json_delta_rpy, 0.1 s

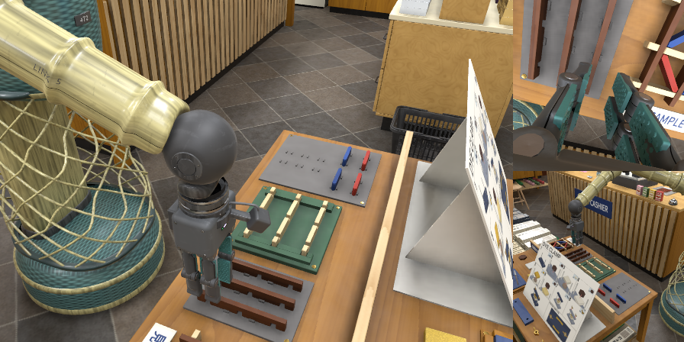R 852 -564 74, 0 1 -100, -2 -100 -1, 28. Camera 1062 -937 575, -28 76 -58, 93 36 2

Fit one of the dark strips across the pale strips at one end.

{"arm": {"position": {"x": 1.1, "y": 0.0, "z": -0.9}}}
